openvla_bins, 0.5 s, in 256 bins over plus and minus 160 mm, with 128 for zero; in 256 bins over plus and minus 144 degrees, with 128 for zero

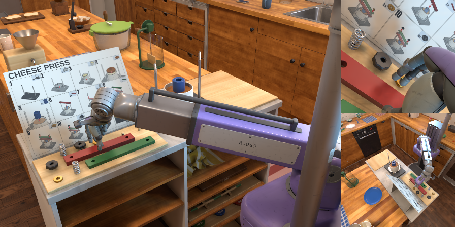R -249 98 1139, 3 86 51, -53 -41 74, 42, tips 15 19 122, 24 76 123, 6 76 123, -9 32 79, -18 32 70. Camera 698, -3 -86 -50

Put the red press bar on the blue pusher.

129 140 134 128 128 128 115 128 128 128 128 128 128 128 128 128 128 128 128 128 128 128
